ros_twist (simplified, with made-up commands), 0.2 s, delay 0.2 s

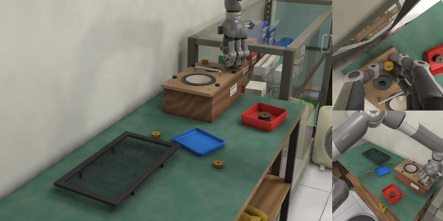R 527 -459 148, -2 3 -100, -62 79 3, 25, tips 0 -22 176, 30 14 176, 0 26 179, -30 15 177. Base. Camera 378 1218 683, 22 -88 -41, -97 -24 -1

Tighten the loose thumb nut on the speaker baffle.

twist: {linear: {x: 0.001, y: 0.002, z: 0.019}, angular: {x: 0.00, y: 0.00, z: 1.03}}
gripper: {position: 0.030}
thumb: {thumb_x: 0.000, thumb_y: -0.019, thumb_z: 0.004}
index: {index_x: 0.000, index_y: 0.017, index_z: -0.001}
middle: {middle_x: 0.000, middle_y: 0.019, middle_z: 0.003}
ring: {ring_x: 0.000, ring_y: 0.016, ring_z: 0.001}
cmd_vel: {linear: {x: 0.000, y: 0.000}, angular: {z: 0.00}}
